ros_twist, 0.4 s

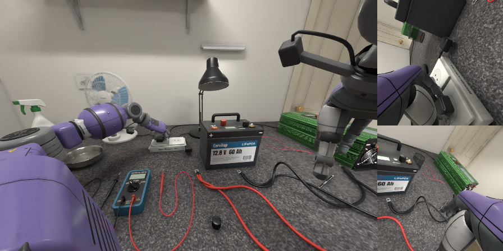R 481 37 231, 0 0 -100, 100 0 0, 96, tips 15 -12 123, 21 106 124, 4 106 125, -13 107 122. L 495 620 59, 28 44 -85, -81 59 3, 30, tips 14 -25 124, 21 -69 125, 4 -70 125, -12 -65 122. Base. Head 46 20. Camera 175 66 359, 66 67 -34, 72 -70 0

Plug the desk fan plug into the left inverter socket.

right_twist: {linear: {x: 0.000, y: 0.000, z: 0.000}, angular: {x: 0.00, y: 0.00, z: 0.00}}
right_gripper: {position: 0.096}
right_thumb: {thumb_x: 0.000, thumb_y: 0.000, thumb_z: 0.000}
right_index: {index_x: 0.000, index_y: 0.000, index_z: 0.000}
right_middle: {middle_x: 0.000, middle_y: 0.000, middle_z: 0.000}
right_ring: {ring_x: 0.000, ring_y: 0.000, ring_z: 0.000}
left_twist: {linear: {x: -0.001, y: 0.000, z: 0.026}, angular: {x: 0.00, y: 0.00, z: 0.00}}
left_gripper: {position: 0.015}
left_thumb: {thumb_x: -0.003, thumb_y: 0.001, thumb_z: 0.000}
left_index: {index_x: 0.000, index_y: 0.000, index_z: 0.000}
left_middle: {middle_x: 0.000, middle_y: 0.000, middle_z: 0.000}
left_ring: {ring_x: 0.000, ring_y: 0.000, ring_z: 0.000}
cmd_vel: {linear: {x: 0.000, y: 0.000}, angular: {z: 0.000}}
head: {pan: 0.00, tilt: 0.00}
